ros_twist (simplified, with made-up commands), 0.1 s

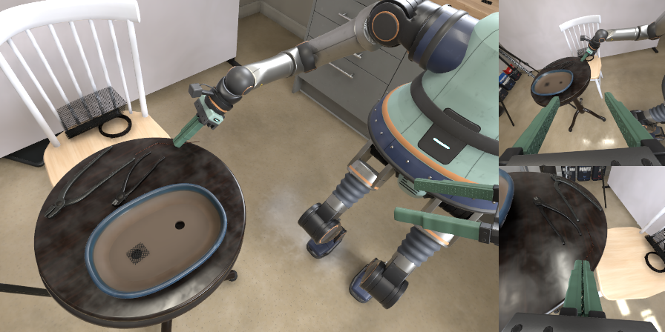R 480 -471 14, 67 -24 -71, -33 -94 0, 1. L 382 37 274, 20 -83 -52, -98 -11 -19, 80. Camera 754 40 655, -45 -41 -79, -75 66 8

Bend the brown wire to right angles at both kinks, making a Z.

right_twist: {linear: {x: 0.005, y: 0.020, z: 0.109}, angular: {x: -0.18, y: -0.07, z: 0.44}}
right_gripper: {position: 0.000}
left_twist: {linear: {x: 0.000, y: 0.000, z: 0.000}, angular: {x: 0.00, y: 0.00, z: 0.00}}
left_gripper: {position: 0.080}
